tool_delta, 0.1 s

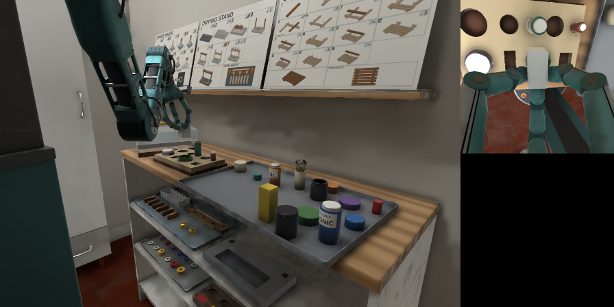R -184 141 929, 27 96 -6, 27 -13 -95, 14, tips 0 -19 151, 16 9 151, -8 4 147. Camera 287, 0 25 97, 100 1 0

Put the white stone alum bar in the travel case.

R474484494498499506497t500527483i469477474m517488487
